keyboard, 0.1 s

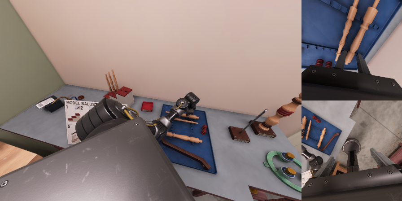R 395 193 20, 0 100 0, 50 0 -87, 110. L 304 639 552, 16 95 27, 7 -28 96, 32. Base. Head 60 42. Camera 758, 0 67 74, 100 0 0

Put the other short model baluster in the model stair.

L> d17 f7 s9 k1 e1 j2
